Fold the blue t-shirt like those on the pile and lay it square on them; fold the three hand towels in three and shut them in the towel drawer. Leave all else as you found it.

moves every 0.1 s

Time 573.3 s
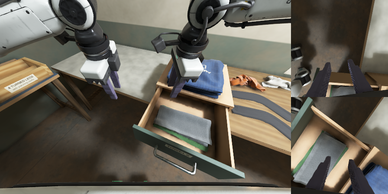C549 R529573318499599517497483599045e599499278 L472573316500598517511483598044e401525287 E500549

B500500579
B500500581
L499500500500499500500 B500500582
B500500582
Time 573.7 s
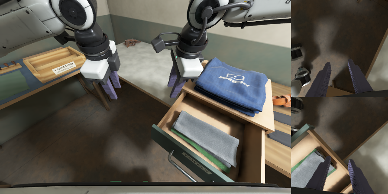C549 R529573318499599517497483599045e599499278 L472573316500598517510483598044e401525287 E500549

L500500500 B500500582
B500500581
B500500580
B500500579
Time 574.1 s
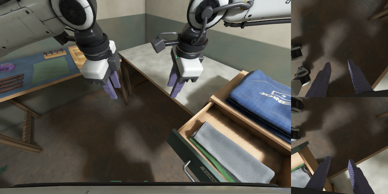C549 R529573318499599517497483599045e599499278 L472573316500598517510483598044e401525287 E500549

B500500577
B500500574
B500500570
B500500566
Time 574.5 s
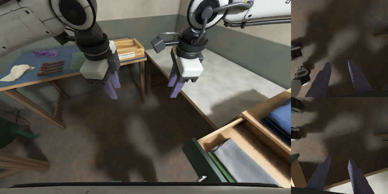C549 R529573318499599517497483599045e599499278 L472573316500598517510483598044e401525287 E500549

B500500562
B500500558
B500500553
R501500500 L501500500 B500500548
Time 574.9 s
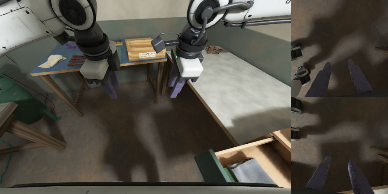C549 R529573318499599517497483598045e599499278 L472573316500598517510483598044e401525287 E500549

B500500542
B500500536
B500500530
B500500524
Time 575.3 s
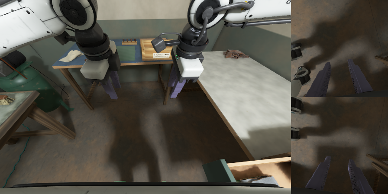C549 R529573318499599517497483598045e599499278 L472573316500598517510483598044e402525287 E500549

B500500517
R501500500 L501500500500501500500 B500500510
hold
B505500501
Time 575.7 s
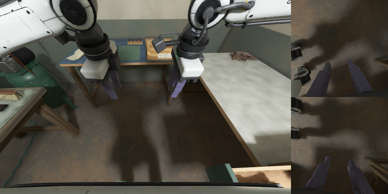C549 R530573318499599517497483598045e599499278 L472573316500598517511483598044e402525287 E500549

B513500500
R500500501 L500501502 B523500500
B533500500
B541500500
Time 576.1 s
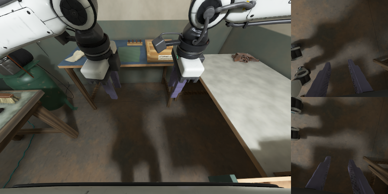C549 R530573318499598517497483598045e600499278 L472573316500598518511482598044e402525288 E500549

B548500500
R500501501 B554500500
B559500500
B563500500
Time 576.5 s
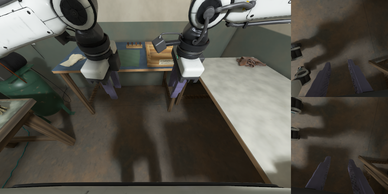C549 R530573318499599517497483598045e600499278 L472573316500598517511483598044e402525287 E500549

B565500500
B567500499
B567500499
B565500500
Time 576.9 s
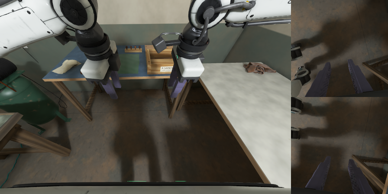C549 R530573318499599517497483598045e599499278 L472573316500598517511483598044e402525287 E500549

B562500500
B558500500
B552500500
B546500500
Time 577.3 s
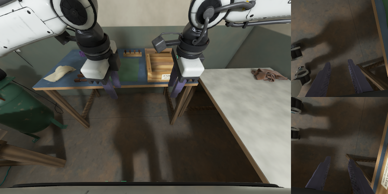C549 R530573318499599517497483599045e599499277 L472573316500599517511483598044e402525287 E500549

B539500500
B530500500
B521500500
B512500500
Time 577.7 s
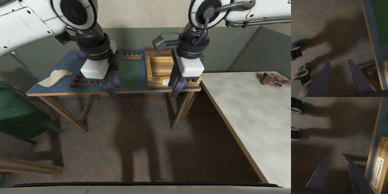C549 R530573318499599517497483599045e599499277 L472573316500599517511483598044e402525287 E500549

B504500499
B502500495
B506500488
B510500481
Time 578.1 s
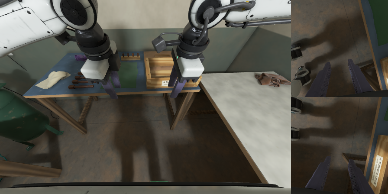C549 R530573318499598517497483598045e600499278 L473573316500598518511483598044e402525288 E500549

B514500475
R501500500 B518499469
L501500500 B521499462
B523499456
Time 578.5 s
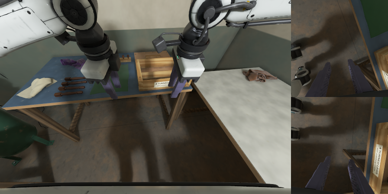C549 R530573318499599517497483598045e600499278 L473573316500598517511483598044e402525288 E500549

B526499451
B529499446
B532498441
B534498436
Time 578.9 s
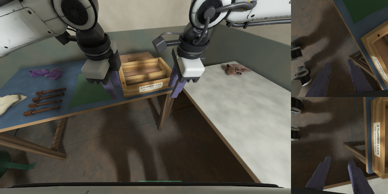C549 R530573318499599517497483598045e600499278 L473573316500598517511483598044e402525288 E500549

B536498432
R501500500 L501500500 B538497428
B540497425
B541497423
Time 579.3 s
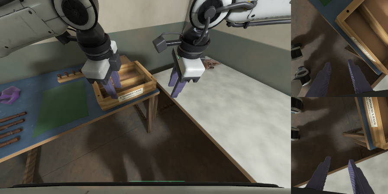C549 R530573318499599517497483598045e600499278 L473573316500599517511483598044e402525288 E500549

B542497421
B543497420
B543497418
B543497418
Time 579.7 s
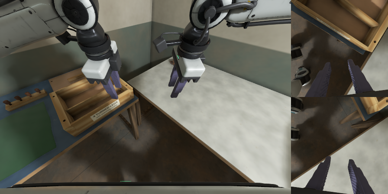C549 R530573318499599517497483598045e600499277 L473573316500599517511483598044e402525287 E500549

B543496418
B543496419
B543497420
B542498422
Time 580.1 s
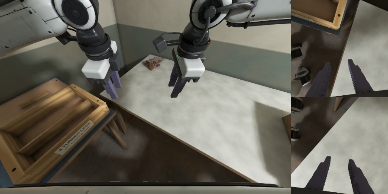C549 R530573318499599517497483598045e600499278 L473573316500599517511483598044e402525287 E500549

B540497424
B538497427
B537498430
B535498434
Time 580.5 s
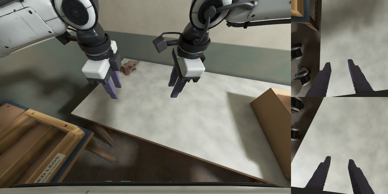C549 R530573318499599517497483598045e600499278 L473573316500599517511483598044e402525288 E500549

B533498439
B530498444
B527499449
B524499454
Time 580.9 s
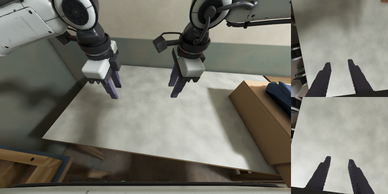C549 R530573318499599517497483598045e600499277 L473573316500599517511483598044e402525287 E500549

B521499459
B518500466
B515500472
L498500499 B512500479
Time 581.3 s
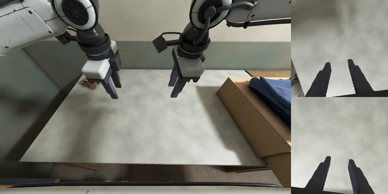C549 R530573318499599517497483598045e600499278 L473573316500599517511483598044e402525287 E500549

R499500500 B508500485
B504500492
hold
hold
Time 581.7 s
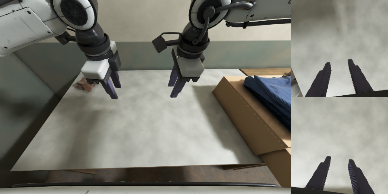C549 R530573318499599517497483598045e600499278 L472573316500599517511483598044e402525287 E500549

hold
hold
L497501502500503502500
L492503504501507504500e497494497
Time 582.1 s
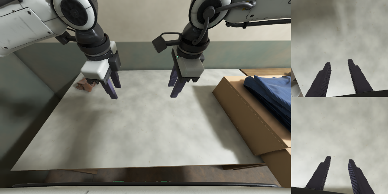C549 R530573318499599517497483598045e600499278 L472573316500598517512483598044e402525287 E500549

L488505506502512505500
L485505508502515507500
L483506508502516508500
L483507509502516508497
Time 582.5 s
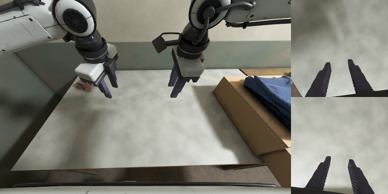C549 R530573318499599517497483598045e600499278 L466576319493598521535482592044e399524286 E500549

L483507509502516508500
L484506509502516508500
L484506509502516508500
L483507509503516508500
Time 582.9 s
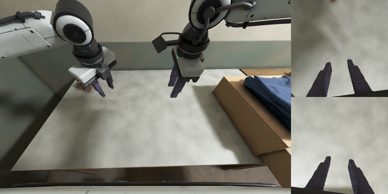C549 R530573318499599517497483598045e600499278 L458579324487596526559486580041e396526284 E500549

L484507510503516508500
L484507510502516508500
L484508510502515508500
L483508510502515508500
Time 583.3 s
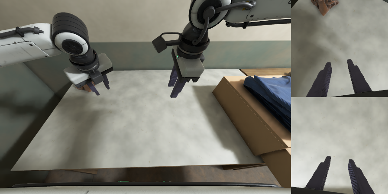C549 R530573318499599517497483598045e600499278 L451582328483593534578491562041e392528281 E500549

L483507510502516508500
L483507510503516507497e489502489
L484508510503516507500e488501488
L484508510502516508500
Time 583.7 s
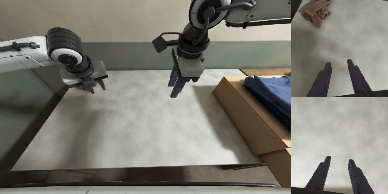C549 R530573318499599517497483598045e600499278 L444586333482589541591499541041e386529276 E500549

L484508511502515509500
L484508511501515509500
L484508510500513511500
L483508511500511513500
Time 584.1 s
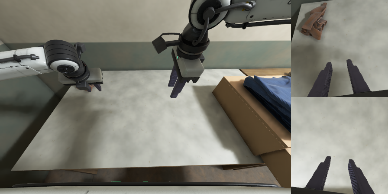C549 R530573318499599517497483598045e600499278 L436590337479586547597513519038e383531273 E500549

L484508511499511514500
L484509511499511515500
L484509512499510515500
L484509512499510514497
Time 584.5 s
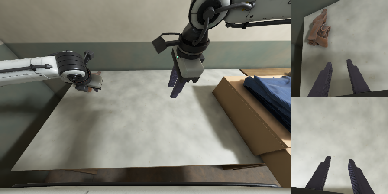C549 R530573318499599517497483598045e600499278 L429594342468581550594535503038e384532274 E500549

L483509512499511514500
L483509511499511514500e500499500
L484509512499510514500
L484509513499511515500
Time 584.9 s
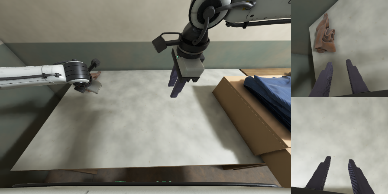C549 R530573318499599517497483598045e600499278 L422597348460574554583554487035e385532275 E500549

L484510512499511515500
L484510512499511514500
L484510512499511514500
L483510512499510514500
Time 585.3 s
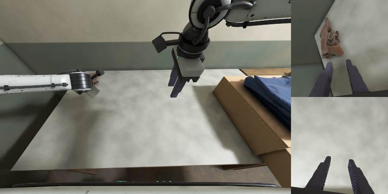C549 R530573318499599517497483598045e600499278 L414602353454565561565571473035e385533275 E500549

L484510513499511514500
L485510513499511514497e501501501
L484511513499511514500
L485510513499511513500
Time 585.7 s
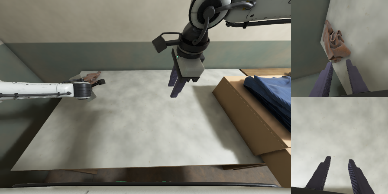C549 R530573318499599517497483598045e600499278 L407607359451556567542582462035e385535275 E500549

L487509510499508511500
L491505507500506508500
L496503504
L498501501500501501500
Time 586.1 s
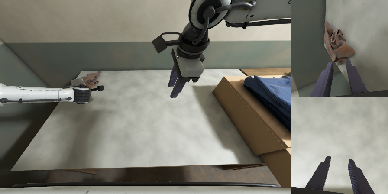C549 R530573318499599517497483598045e600499278 L403609363452550572528587458032e385536275 E500549

hold
hold
L498504502501500501500
L495508506503500502497
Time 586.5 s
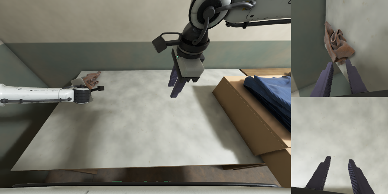C549 R530573318499599517497483598045e600499278 L402610363451549572527587459032e385537275 E500549

L493512510504500502500
L491514512505500503500
L490513514506500504500
L489512515506500504500e506518504
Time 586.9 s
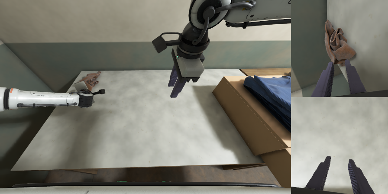C549 R530573318499599517497483598045e600499278 L399616368449541575523591466029e388542278 E500549

L490510515505500503500e505519502
L489508516505500503500e506513503
L488505517e507507505
L489505517501500500497e506504505
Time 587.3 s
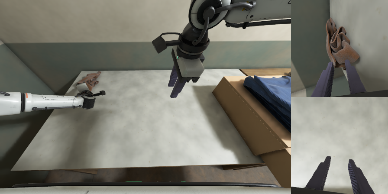C549 R530573318499599517497483598045e600499278 L393620376447534578519594472029e391549280 E500549

L491503514
L493501510
L496500505
hold
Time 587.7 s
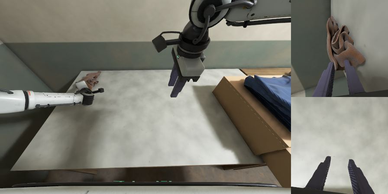C549 R530573318499599517497483598045e600499278 L390620380447534578519594472026e393549281 E500549

hold
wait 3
L499499501
L497499503500500500497
L496498505
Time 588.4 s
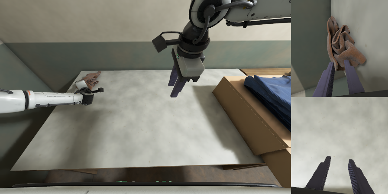C549 R530573318499599517497483598045e600499278 L389620381447534578519594472026e393549281 E500549

L496497507
L496496508
L495496507500500500497
L495497507
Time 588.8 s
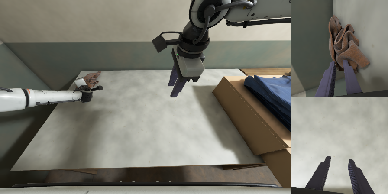C549 R530573318499599517497483598045e600499278 L388618384447534578520594472020e393548281 E500549

L495497507
L495498507
L496498508
L496499506
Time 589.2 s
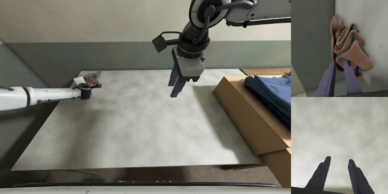C549 R530573318499599517497483598045e600499278 L385617388447534578520594472020e394548282 E500549

L497500504500501500503
hold
hold
L500500500
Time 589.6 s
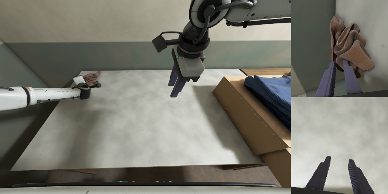C549 R530573318499599517497483598045e600499278 L385617388448534578519594472022e394549282 E500549

hold
L500500500500500500497
hold
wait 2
L500501500500500500491
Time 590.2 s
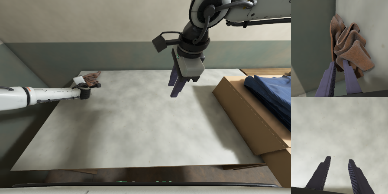C549 R530573318499599517497483598045e600499278 L385617388448534578519594472020e394548282 E500549

L500502500
L500502501500500500496
hold
L500501500500500500495
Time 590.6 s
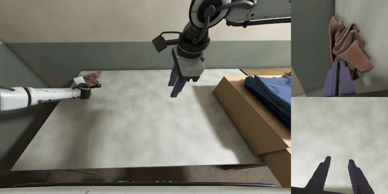C549 R530573318499599517497483598045e600499278 L385618389448534578519594472005e394549282 E500549

L500502499
hold
hold
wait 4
L501499498500500500510
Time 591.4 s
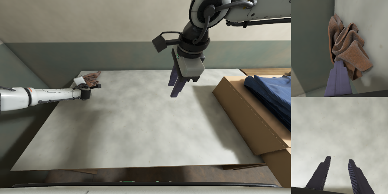C549 R530573318499599517497483598045e600499278 L385618388448534578519594472000e394549282 E500549

L503498496500500500515
L505497493
L506496491500500500525
L507496490
